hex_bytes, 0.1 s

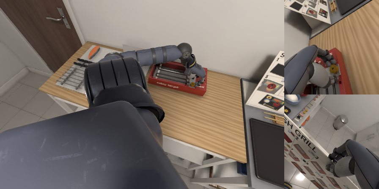R 462 312 -318, -19 98 8, 89 21 -40, 0, tips 15 39 125, 22 53 125, 4 50 126, -12 47 122, -27 50 109. L 286 561 453, -1 100 0, -99 -1 10, 28, tips 14 -25 125, 24 -68 126, 6 -68 125, -10 -41 57, -22 -41 52. Base. Head 73 56. Camera 646, 0 83 56, 100 0 0

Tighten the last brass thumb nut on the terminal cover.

800800800800800800FFF8008008008008008008008008008008008008008008008008008007FD7F65BEAE880080080080080080080080080080180F82280581780E800800800800800
